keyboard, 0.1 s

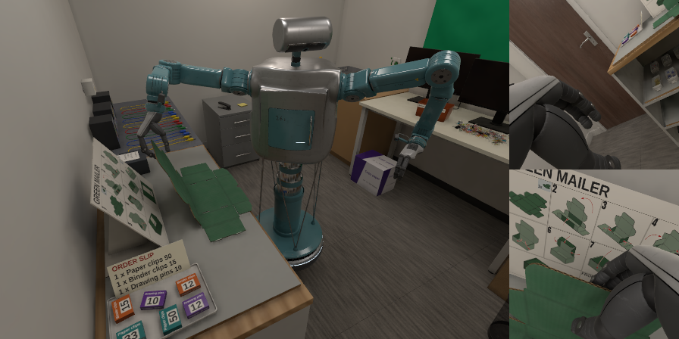R -332 443 821, 45 86 -25, -88 37 -30, 31, tips 15 24 125, 22 69 126, 4 70 125. L 565 602 893, -26 91 -32, 56 42 72, 50, tips 15 -14 125, 21 -79 126, 4 -79 125. Base. Camera 1493, -1 54 84, 100 1 0

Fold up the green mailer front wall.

R> a2 r5 s1
